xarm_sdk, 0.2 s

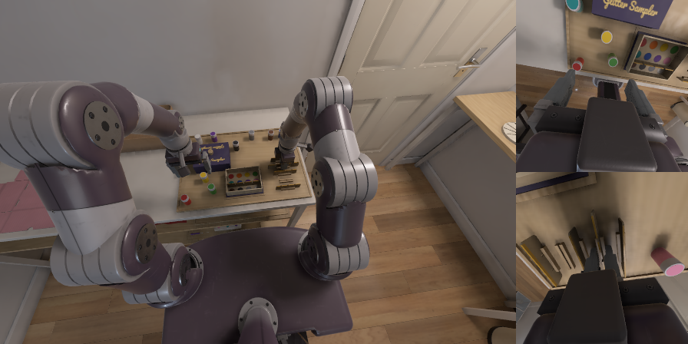R 457 -185 33, 1 0 -100, 100 -1 1, 14. L 379 166 183, 0 0 -100, 0 -100 0, 94. Base. Camera 10 -9 746, 51 -7 -86, -13 -99 0
right.set_servo_cartesian([456.6, -185.5, 32.8, 179.7, 0.0, 89.2])
right.set_gripper_position(128)
left.set_servo_cartesian([379.0, 166.3, 183.0, 180.0, 0.1, 0.0])
left.set_gripper_position(850)
base.move(0.0, 0.0, 0.0)

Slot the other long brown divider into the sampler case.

right.set_servo_cartesian([456.7, -185.5, 32.8, 179.6, 0.0, 89.2])
right.set_gripper_position(2)
left.set_servo_cartesian([379.2, 166.3, 182.9, 180.0, 0.0, 0.0])
base.move(0.1, 0.0, 0.0)
